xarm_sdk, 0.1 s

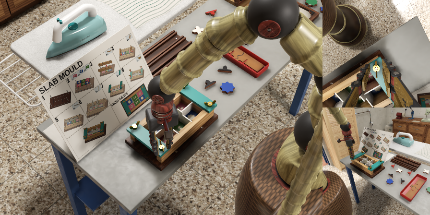R 425 201 944, 0 1 -100, 50 86 1, 32. Base. Camera -156 816 2207, 43 -45 -78, -73 -69 0
arm.set_servo_cartesian([425.0, 200.9, 943.9, 179.7, -0.3, 149.7])
arm.set_gripper_position(206)
base.move(0.0, 0.0, 0.0)

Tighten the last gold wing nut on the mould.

arm.set_servo_cartesian([424.9, 200.5, 943.4, 179.8, -0.4, 149.7])
arm.set_gripper_position(0)
base.move(0.0, 0.1, 0.0)
